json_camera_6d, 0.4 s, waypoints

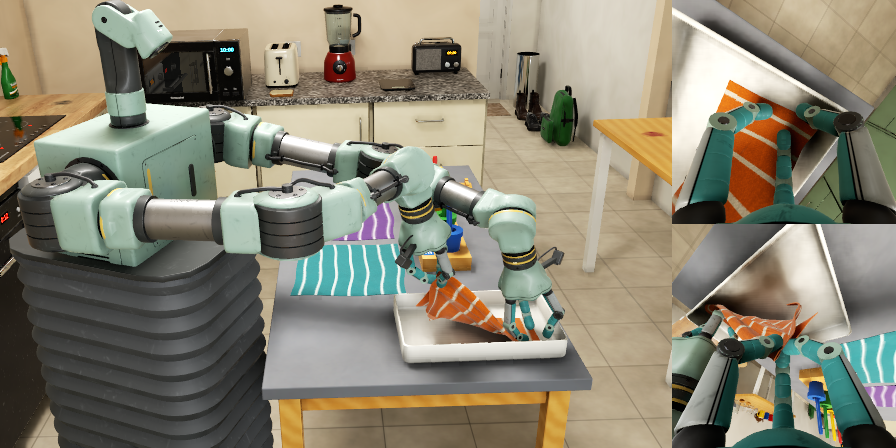R 189 104 1261, 30 81 51, -49 -33 80, 0, tips 0 -10 143, 2 4 141, -8 2 143. L 373 200 1278, 27 88 39, 84 -2 -54, 32, tips 0 24 147, 21 -12 147, -21 -12 147. Base. Camera 739, -3 -91 -41
{"right": {"position": [0.189, 0.104, 1.261], "rotation": [-0.817, 0.493, -0.301, -0.495, -0.329, 0.804], "gripper": 0.000, "thumb": [0.000, -0.010, 0.143], "index": [0.002, 0.004, 0.141], "middle": [-0.008, 0.002, 0.143]}, "left": {"position": [0.373, 0.200, 1.278], "rotation": [0.468, -0.477, 0.744, 0.841, -0.016, -0.540], "gripper": 0.032, "thumb": [0.000, 0.024, 0.147], "index": [0.021, -0.012, 0.147], "middle": [-0.021, -0.012, 0.147]}, "base": [0.000, 0.000, 0.000]}

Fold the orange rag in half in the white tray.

{"right": {"position": [0.189, 0.104, 1.261], "rotation": [-0.817, 0.492, -0.301, -0.495, -0.329, 0.804], "gripper": 0.026, "thumb": [0.000, 0.013, 0.128], "index": [-0.020, -0.012, 0.119], "middle": [0.021, -0.012, 0.118]}, "left": {"position": [0.373, 0.201, 1.278], "rotation": [0.468, -0.478, 0.743, 0.841, -0.017, -0.540], "gripper": 0.033, "thumb": [0.000, 0.025, 0.147], "index": [0.021, -0.012, 0.147], "middle": [-0.022, -0.012, 0.147]}, "base": [0.000, 0.000, 0.000]}
